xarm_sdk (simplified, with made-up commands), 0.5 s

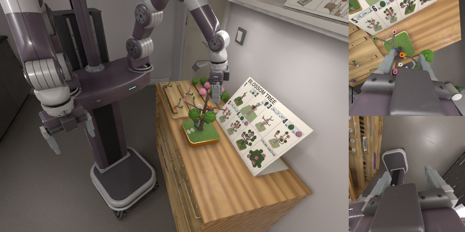R 324 -257 268, 0 0 -100, 0 -100 0, 94. L 476 287 280, 19 6 -98, 42 -91 3, 64. Base. Camera 788 -317 701, -52 56 -65, 70 71 6
right.set_servo_cartesian([323.6, -257.3, 268.0, -179.9, 0.1, 0.0])
right.set_gripper_position(850)
left.set_servo_cartesian([476.1, 287.0, 280.4, 178.4, -11.5, 25.2])
left.set_gripper_position(580)
base.move(0.0, 0.0, 0.0)

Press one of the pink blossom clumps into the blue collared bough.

right.set_servo_cartesian([323.8, -256.9, 268.0, -180.0, 0.1, 0.0])
left.set_servo_cartesian([417.1, 387.4, 257.0, 178.9, -11.0, 25.9])
